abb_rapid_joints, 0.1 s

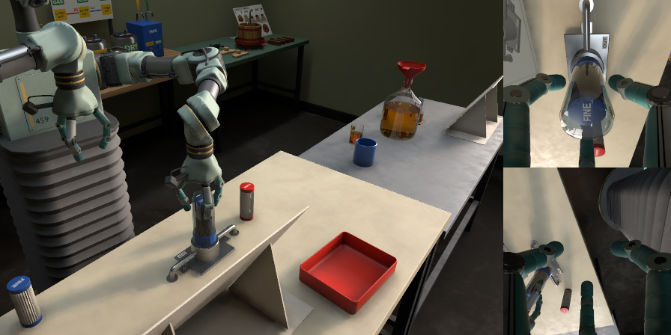R joints 108 20 -79 112 -110 123 93, 380 -39 291, 0 0 -100, -77 64 0, 66, tips 0 -41 146, 36 21 146, -36 21 146. L joints 102 21 -107 72 -106 98 -125, 599 138 150, 0 0 -100, -80 -60 0, 61, tips 0 38 147, 33 -19 146, -33 -20 147. Torso joints 356. Base. Camera 1263 -339 724, -63 60 -49, 69 73 2
T_ROB_R: MoveAbsJ [108.2,19.8,-78.9,112.4,-110.1,122.8,93.4], vmax, fine, tool0;
T_ROB_R: g_MoveTo 66.2;
T_ROB_R: Set_thumb [0.0,-41.0,146.2];
T_ROB_R: Set_index [35.7,20.5,146.5];
T_ROB_R: Set_middle [-35.7,20.5,146.5];
T_ROB_L: MoveAbsJ [101.5,21.4,-106.6,71.9,-106.0,97.8,-125.0], vmax, fine, tool0;
T_ROB_L: g_MoveTo 60.5;
T_ROB_L: Set_thumb [0.0,38.2,146.7];
T_ROB_L: Set_index [33.1,-19.0,146.3];
T_ROB_L: Set_middle [-33.0,-19.6,146.7];
Set_torso [355.7];
Set_base [0.0,0.0,0.0];

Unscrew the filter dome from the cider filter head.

T_ROB_R: g_MoveTo 66.5;
T_ROB_R: Set_thumb [0.0,-41.2,146.2];
T_ROB_R: Set_index [36.0,20.8,146.5];
T_ROB_R: Set_middle [-36.0,20.8,146.5];
T_ROB_L: MoveAbsJ [101.6,21.5,-106.7,72.3,-106.1,97.5,-126.1], vmax, fine, tool0;
T_ROB_L: g_MoveTo 60.8;
T_ROB_L: Set_thumb [0.0,37.6,146.7];
T_ROB_L: Set_index [33.3,-19.1,146.3];
T_ROB_L: Set_middle [-33.1,-19.7,146.7];
